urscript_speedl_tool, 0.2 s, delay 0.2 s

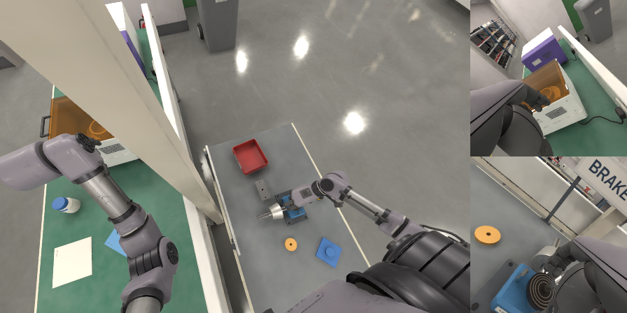R 275 862 148, -3 100 -1, -94 -3 -33, 61, tips 15 9 125, 24 85 126, 5 85 125, -11 40 66, -27 38 59. L -409 517 221, 0 100 0, 50 0 -87, 96, tips 15 12 123, 26 -105 124, 5 -106 125, -16 -106 122, -40 -102 103. Base. Head -30 66. Camera 945, 0 91 41, 100 0 0

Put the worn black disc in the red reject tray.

speedl(in_tool([0.001, 0.001, 0.003, 0.00, 0.00, 0.00]), a=5) # right
rq_move(95) # right
set_thumb([0.000, 0.000, 0.000]) # right
set_index([0.000, 0.000, 0.000]) # right
set_middle([0.000, -0.009, 0.000]) # right
set_ring([0.000, 0.000, 0.000]) # right
set_little([0.000, 0.000, 0.000]) # right
speedl(in_tool([0.000, 0.000, 0.000, 0.00, 0.00, 0.00]), a=5) # left
rq_move(0) # left
set_thumb([0.000, 0.000, 0.000]) # left
set_index([0.000, 0.000, 0.000]) # left
set_middle([0.000, 0.000, 0.000]) # left
set_ring([0.000, 0.000, 0.000]) # left
set_little([0.000, 0.000, 0.000]) # left
set_base([0.000, 0.000, 0.00])
set_head([0.00, 0.00])
